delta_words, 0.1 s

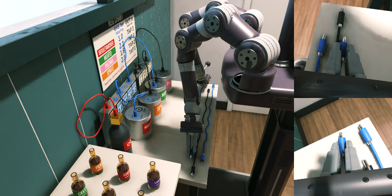R 343 710 1258, 38 74 55, 82 0 -57, 14. L 149 705 666, -10 74 -66, -95 14 29, 14. Base. Camera 740, -4 54 84, 100 7 0

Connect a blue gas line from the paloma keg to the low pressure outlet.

R left 14 up 30 near 5 tipnear 5 cw 8 tipleft 4 close 14 L left 13 up 37 away 15 tipaway 7 ccw 9 tipleft 2 close 14 B500500500
